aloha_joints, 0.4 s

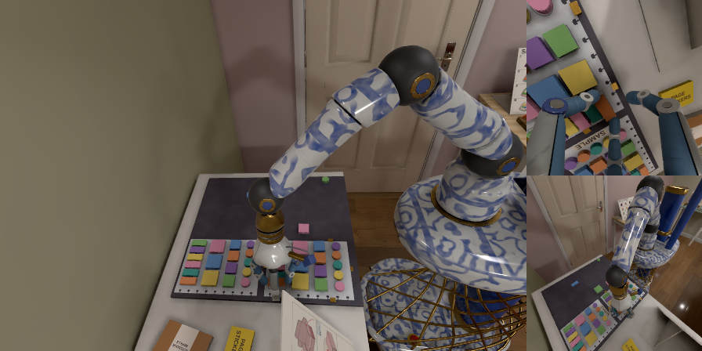R joints -15 42 5 90 15 45 -26, 547 227 43, -1 25 -97, 82 56 13, 45, tips 0 -32 147, 24 14 146, -27 16 147. Torso joints 519. Base. Camera 473 565 715, 14 -72 -68, -99 -9 -11
[-0.261, 0.734, 0.090, 1.570, 0.258, 0.789, -0.462, 0.32, 0.000, -0.032, 0.147, 0.024, 0.014, 0.146, -0.027, 0.016, 0.147, 0.519, 0.000, 0.000, 0.000]

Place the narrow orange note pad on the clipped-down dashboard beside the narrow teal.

[-0.262, 0.741, 0.087, 1.572, 0.263, 0.777, -0.451, 0.29, 0.000, -0.031, 0.147, 0.025, 0.014, 0.146, -0.024, 0.015, 0.146, 0.519, 0.000, 0.000, 0.000]
